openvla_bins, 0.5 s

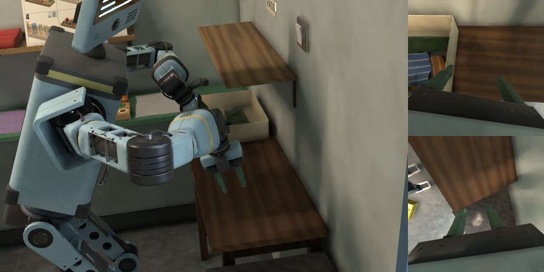R 82 136 1543, 34 82 45, 94 -29 -18, 44. L 20 -50 1954, 62 63 47, 1 60 -80, 98. Base. Camera 994, -8 -89 -45

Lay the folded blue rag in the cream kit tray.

done
